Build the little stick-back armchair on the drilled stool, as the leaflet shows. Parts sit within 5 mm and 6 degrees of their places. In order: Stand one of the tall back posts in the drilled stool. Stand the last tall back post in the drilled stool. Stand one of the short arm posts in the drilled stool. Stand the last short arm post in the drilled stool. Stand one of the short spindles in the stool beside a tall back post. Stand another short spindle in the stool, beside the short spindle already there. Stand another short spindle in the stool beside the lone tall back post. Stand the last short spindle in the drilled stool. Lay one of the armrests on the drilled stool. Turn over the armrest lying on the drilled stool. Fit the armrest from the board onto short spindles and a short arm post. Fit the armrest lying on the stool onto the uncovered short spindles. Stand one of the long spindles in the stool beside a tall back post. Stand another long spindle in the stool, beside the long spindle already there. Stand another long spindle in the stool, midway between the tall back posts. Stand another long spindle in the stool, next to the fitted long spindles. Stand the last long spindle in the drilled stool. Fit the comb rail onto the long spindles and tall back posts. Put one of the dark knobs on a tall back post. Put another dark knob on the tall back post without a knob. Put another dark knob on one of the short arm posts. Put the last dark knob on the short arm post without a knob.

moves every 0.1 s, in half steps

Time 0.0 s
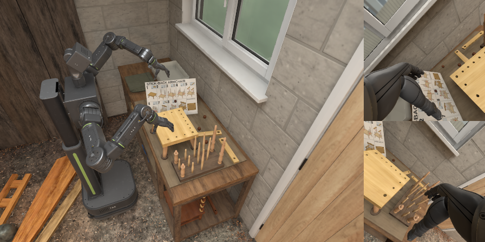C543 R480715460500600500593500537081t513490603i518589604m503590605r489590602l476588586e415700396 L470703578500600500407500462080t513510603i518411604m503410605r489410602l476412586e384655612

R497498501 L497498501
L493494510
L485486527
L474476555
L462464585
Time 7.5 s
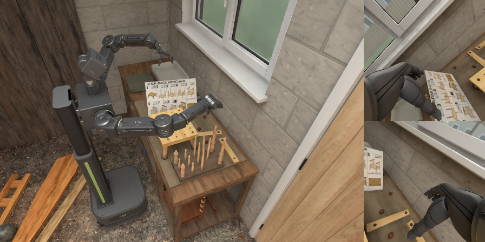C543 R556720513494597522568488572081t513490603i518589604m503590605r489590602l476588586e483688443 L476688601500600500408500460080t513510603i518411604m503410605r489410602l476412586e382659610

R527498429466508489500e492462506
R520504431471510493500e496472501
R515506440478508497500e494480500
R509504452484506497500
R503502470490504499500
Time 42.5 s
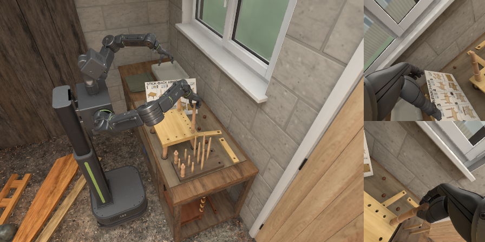C543 R525711510501600500592499540010t513529605i518553606m503549605r489546602l477547592e471660431 L476688600500600500408500460080t513510603i518411604m503410605r489410602l476412586e382659610

Rt500497500i500503500m500503500r500503500l500503500
Rt500495500i500505500m500506500r500506500l500506500
R498498499i500502500r500509500l500506500
Ri499499500m500503500l500506500
Rl500505500
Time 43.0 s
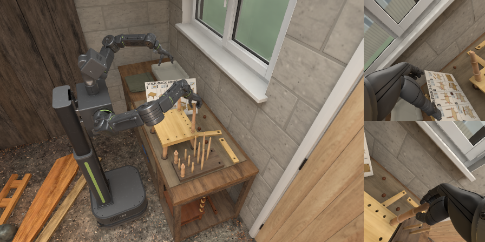C543 R525711510501600500592499540019t513524605i518556606m503555605r489555602l477555592e471660431 L476688600500600500408500460080t513510603i518411604m503410605r489410602l476412586e382659610

R498496499t500498500i499500500m500502500r500503500l500505500e498494506
R499480497t500496500i500503500m500503500r500504500l500505500
R499460497m500503500
R496440494
R491430489
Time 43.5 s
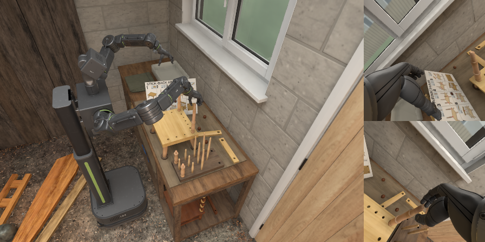C543 R525704510501600500592499540026t513520605i518559606m503558605r489559603l477560592e470658432 L476688600500600500408500460080t513510603i518411604m503410605r489410602l476412586e382659610

R479440472
R468462454e476488457
R457506436
R454546428e485528424
R453578430e496554421
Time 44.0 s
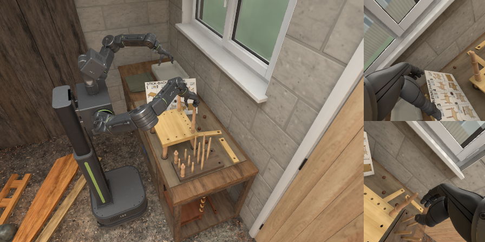C543 R518703499502600501592498540026t513520605i518559606m503559605r489559603l477561592e465657421 L476688600500600500408500460080t513510603i518411604m503410605r489410602l476412586e382659610

R457598436499500502500e500564427
R460608441e504576434
R461612445e501576439
R462614448499500502500e499582443
R462612448e494580448
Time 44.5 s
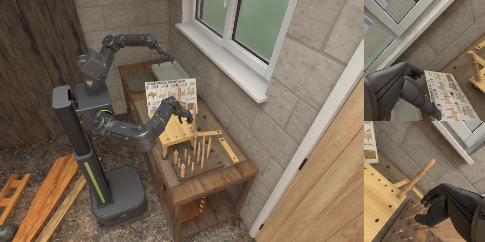C543 R510726487501600500592499540026t513520605i518559606m503559605r489560603l477561592e465672406 L476688600500600500408500460080t513510603i518411604m503410605r489410602l476412586e382660610

R462614448e489580448
R464612449e484582451
R464614449499500502500e479574453
R464612449e474570456
R464612449e471562459
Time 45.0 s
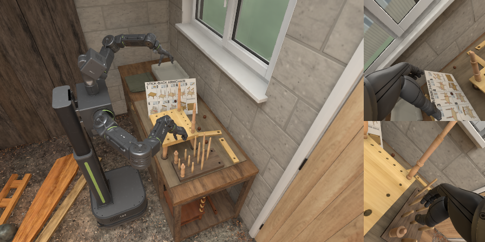C543 R503750476500600500592500540026t513520605i518559606m503559605r489560603l477561592e461689396 L476688600500600500408500460080t513510603i518411604m503410605r489410602l476412586e382659610

R465608451
R472596462
R481580475
R489566488
R495554496
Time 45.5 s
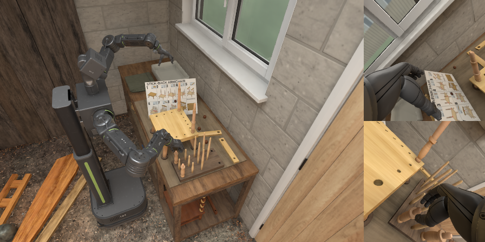C543 R498769470500600500592500540026t513520605i518559606m503559605r489560603l477561592e458698392 L476688600500600500408500460080t513510603i518411604m503410605r489410602l476412586e382659610

R496534499
R498516499
hold
hold
hold
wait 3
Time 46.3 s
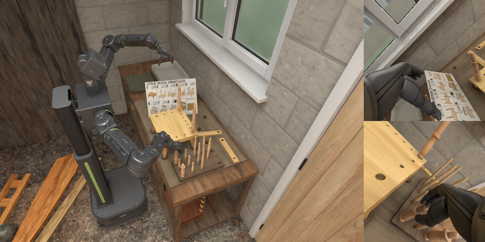C543 R498772470500600500592500540026t513520605i518559606m503559605r489560603l477561592e459699393 L476688600500600500408500460080t513510603i518411604m503410605r489410602l476412586e382659610

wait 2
R499498502t500507500i500494500m500495500r500494500l500496500
hold
Ri500493500m500494500r500494500l500496500
R498498499t500505500i500493500m500494500r500494500l500494500
Rt500505500i500493500m500494500r500494500l500494500
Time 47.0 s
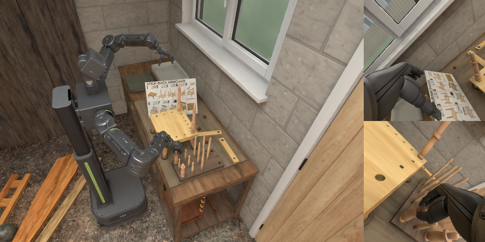C543 R499772470500600500592500540011t513527605i518550606m503551606r489551603l477554592e459699393 L476688600500600500408500460080t513510603i518411604m503410605r489410602l476412586e382659610

Rt500503500i500493500m500494500r500494500l500494499
Rt500500499i500498499m500494500r500494499l500494499
Rt500500499m500494499r500494499l500494500
Rt501507498i499494498m500499499r500493500l500492500
Rt501510498i499493498
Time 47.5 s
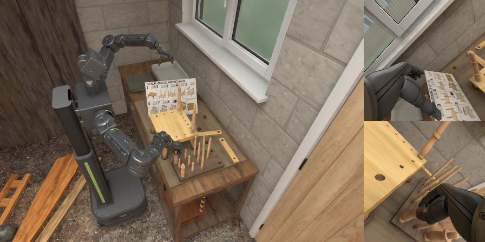C543 R499772470500600500592500540008t513526605i518548606m503546606r489542602l476544592e459699393 L476688600500600500408500460080t513510603i518411604m503410605r489410602l476412586e382659610

hold
Rt500508498
hold
hold
R498478499
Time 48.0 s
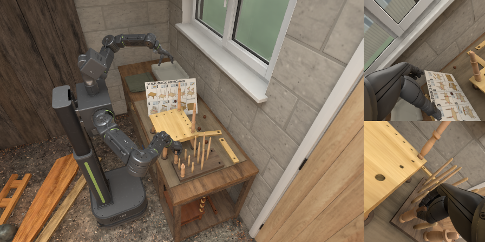C543 R498772470500600500592500540007t512528605i518548606m503547606r489540602l477541592e459699393 L476688600500600500408500460080t513510603i518411604m503410605r489410602l476412586e382659610

R498456499
R498430499
R498412499
R497390501
R497374501
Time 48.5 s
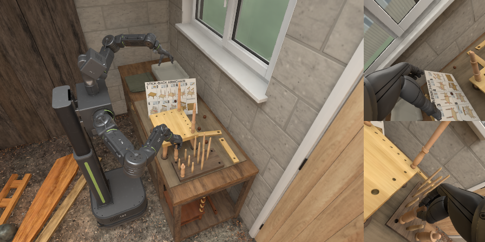C543 R499755470500600500592500540007t511528605i518548606m503547606r489540602l477541592e455696390 L476688600500600500408500460080t513510603i518411604m503410605r489410602l476412586e382659610

R493366510
R486366523500498500500
R471384552500496500500t503507499i500494499m501498499
R458408579500494500500
R448438603499494502500e568430583
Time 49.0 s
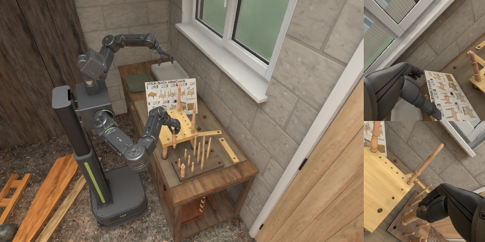C543 R495732477500600500591500541007t512528605i518548607m504547606r489540602l477541592e458689392 L476688600500600500408500460080t513510603i518411604m503410605r489410602l476412586e382659610

R441462618499492502500e570414604
R438478623500492500500e561400618
R435488624500492500500e550396632
R435492624500492500500e538404642
R435496624502492501500e528420648
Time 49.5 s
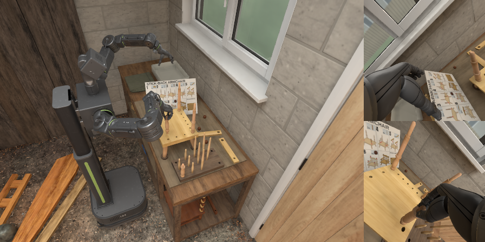C543 R481727506500600499588500547007t513528605i518548607m504547605r489540602l477541592e471669417 L476688600500600500408500460080t513510603i518411604m503410605r489410602l476412586e382659610

R437498625502492501500e514426654
R437500625502492501500e504440652
R436498627502492501500e498458651
R436498627503492499500e494478645
R437498625502492501500e489492639
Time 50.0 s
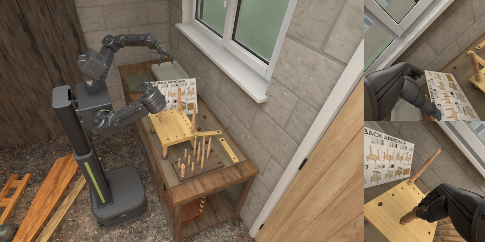C543 R468727532500600499586500551007t513528605i518548607m504547605r489540602l477541592e472657450 L476688601500600500408500460080t513510603i518411604m503410605r489410602l476412586e382659610

R439500619502492501500e482500629
R450504597502492501500
R463508570
R479516539
R491522516
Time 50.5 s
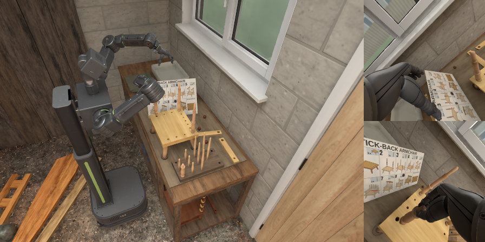C543 R460729550500600499584500555007t513528605i518548607m504547605r489540602l477541592e469657471 L476688601500600500408500460080t513510603i518411604m503410605r489410602l476412586e382659610

R497518501
R501510498
hold
hold
hold
hold
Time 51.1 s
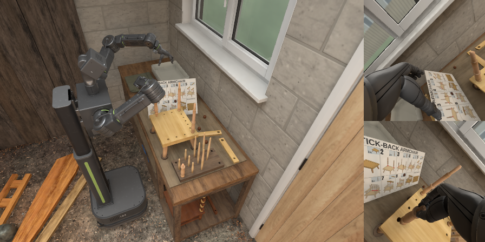C543 R460731550500600500584500555007t513528605i518548607m504547605r489540602l477541592e469659472 L476688601500600500408500460080t513510603i518411604m503410605r489410602l476412586e382659610

hold
hold
R499498496
R500498494
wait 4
R497500501
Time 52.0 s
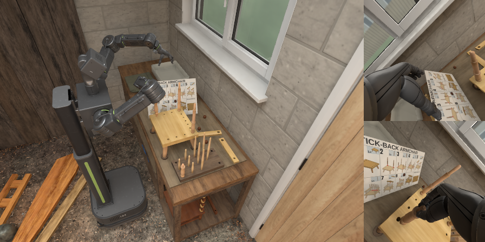C543 R460731550500600500584500555007t513528605i518548607m504547605r489540602l477541592e469659472 L476688601500600500408500460080t513510603i518411604m503410605r489410602l476412586e382659610

R496500505
R495500509
R495500509
R495502509
R495502509
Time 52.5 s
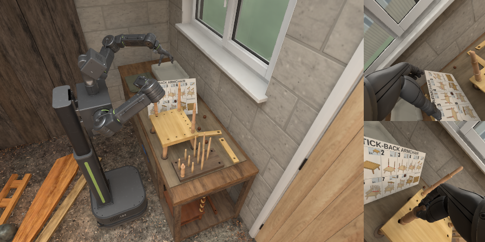C543 R459731552500600500584500555007t513528605i518548607m504547605r489540602l477541592e469660474 L476688601500600500408500460080t513510603i518411604m503410605r489410602l476412586e382659610

R496508505
R497514501
R499520497
R499520497
R499516497
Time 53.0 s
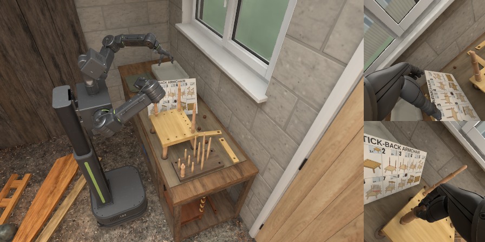C543 R459735553500600500584500555007t513528605i518548607m504547605r489540602l477541592e469661476 L476688601500600500408500460080t513510603i518411604m503410605r489410602l476412586e382659610

hold
hold
hold
R501506492e501498498
R502514486
R502518482
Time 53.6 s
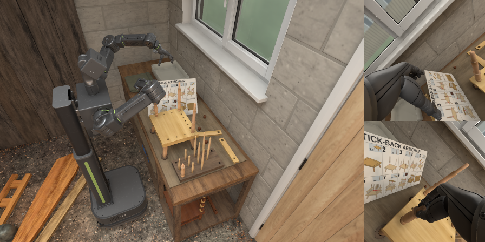C543 R459737552500600500584500555007t513528605i518548607m504547605r489540602l477541592e469662476 L476688601500600500408500460080t513510603i518411604m503410605r489410602l476412586e382659610

R502520482t501506498i499495498m500499500
Rt500502500i500498500m500499500
R501506492t500499500i500501500m500501500r500501500
Rt500499500i500501500m500502500r500502500l500502500
Rt500498500i500502500m500503500r500503500l500503500
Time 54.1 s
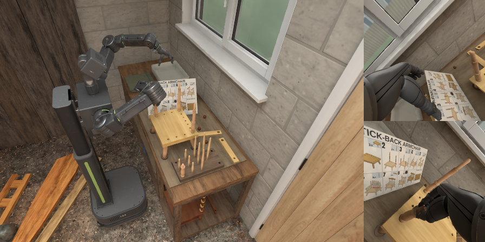C543 R460739550500600500584500555010t513526606i518549607m504548606r489540602l477542591e470663475 L476688601500600500408500460080t513510603i518411604m503410605r489410602l476412586e382659610

Rt500498500i500503500m500503500r500503500l500504500
Rt500495499i500506499m500505499r500507500l500507500
Rt500497499i499507499m500505500r500512500l500510500
Rt500499499i499505499m500504500r500509500
Ri500502499r500508500l500508500
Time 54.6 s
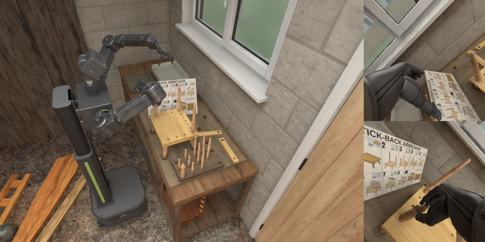C543 R460739550500600500584500555020t513522605i518556606m504554605r489552602l477552591e470663475 L476688601500600500408500460080t513510603i518411604m503410605r489410602l476412586e382659610

R499496497t500499500m500502500r500505500l500506500
R499480497t500497500i500502500m500504500r500506500l500507500
R501462496500498500500
R507458483500494500500
R515468465500488500500
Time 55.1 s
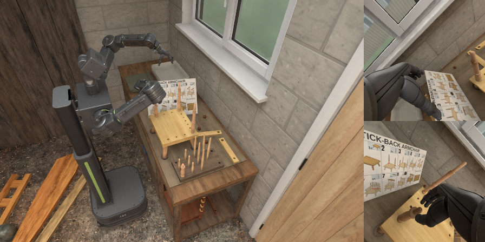C543 R460735550500600500583500556026t512520604i518558606m504559605r489559602l477561591e470661473 L476688601500600500408500460080t513510603i518411604m503410605r489410602l476412586e382659610

R527490435500476500500e522496412
R540506408500466500500e530508379
R550518390500460500500e530520352
R553524380500458500500e522532339
R553526380500456500500e509542335
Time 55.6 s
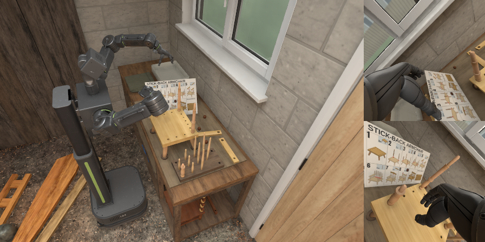C543 R469736532500600500568500573026t512520604i518558606m504559605r489559602l477561591e475663448 L476688600500600500408500460080t513510603i518411604m503410605r489410602l476412586e382659610

R551524380500456500500e492542336
R552524382499456502500e480554334
R552524382500456500500e470578339
R555524381500454500500e458588350
R555524381500454500500e448590366
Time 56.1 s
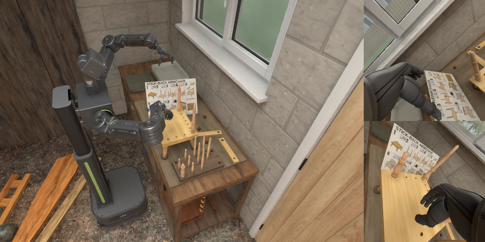C543 R479740509500600500544500590026t512520604i518558606m504559605r489559602l477561591e471676413 L476688600500600500408500460080t513510603i518411604m503410605r489410602l476412586e382659610

R555524381500454500500e442582387
R553526380498454499500
R553524380499454497500
R552524382499454497500
R554524383499454497500
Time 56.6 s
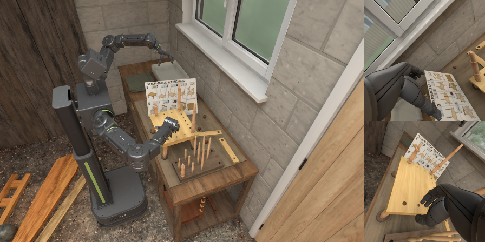C543 R491746484500600501512500599026t512520604i518558606m504559605r489559602l477561591e459691393 L476688600500600500408500460080t513510603i518411604m503410605r489410602l476412586e382659610

R554524383498454499500
R554524383498454499500
R554524383498454499500
R554528385498454499500e510500509
R550534390498456499500
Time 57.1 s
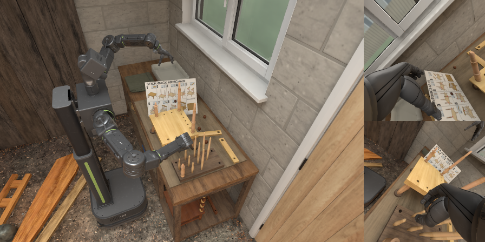C543 R503752459500600501480499598026t512520604i518558606m504559605r489559602l477561591e455696389 L476688600500600500408500460080t513510603i518411604m503410605r489410602l476412586e382659610

R540548414498464499500
R526560443498476499500
R513570473
R503570490496494499500
R499564497
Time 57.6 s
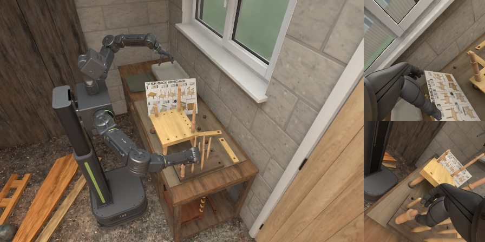C543 R510765444499600501461499592026t512520604i518558606m504559605r489559602l477561591e459697393 L476688600500600500408500460080t513510603i518411604m503410605r489410602l476412586e382659610

R498554499
R497536501
hold
R497504501
hold
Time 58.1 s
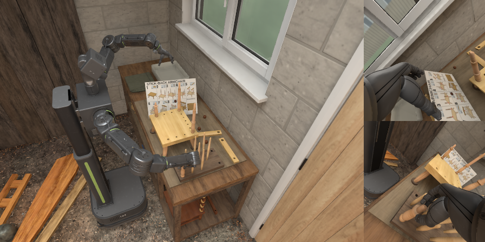C543 R510773444500600500460500592026t512520604i518558606m504559605r489559602l477561591e461699394 L476688600500600500408500460080t513510603i518411604m503410605r489410602l476412586e382659610

hold
hold
hold
R497498503
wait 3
R497498501
hold
hold
Rt500506500i500494500m500495500r500494500l500495500
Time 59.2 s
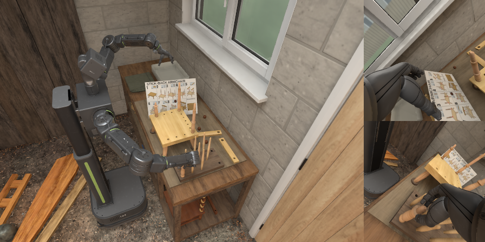C543 R510772445500600500460500592026t512520604i518558606m504559605r489559602l477561591e461699394 L476688600500600500408500460080t513510603i518411604m503410605r489410602l476412586e382659610

hold
Ri500493500m500495500r500494500l500495500
Rt500505500i500493500m500494500r500494500l500495500
Rt500504500i500493500m500495500r500494500l500495500
Rt500504500i500493500m500494500r500494500l501495500
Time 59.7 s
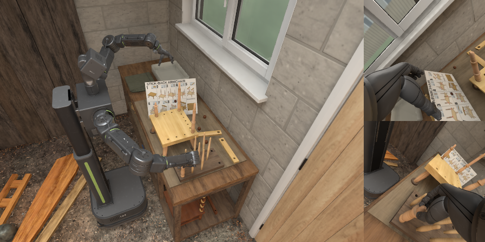C543 R510772445500600500460500592011t512526605i518549606m504551606r489550603l476553592e461699394 L476688600500600500408500460080t513510603i518411604m503410605r489410602l476412586e382659610

Rt500499500i500499499m500494500r500494500l501495500
Rm500494500r500494500l500495500
Rt501503499i500498498l500495500
Rt501509498i500493499m500500499r500495499l500492500
hold
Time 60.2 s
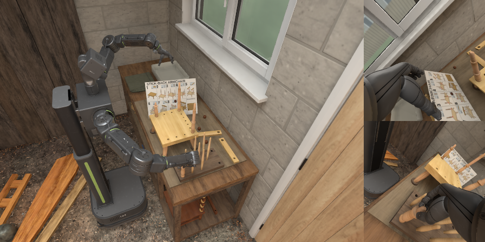C543 R510772445500600500460500592008t512526605i518548606m504545606r489542602l476545592e461699394 L476688600500600500408500460080t513510603i518411604m503410605r489410602l476412586e382659610

hold
Rm500499499
hold
hold
R498478499
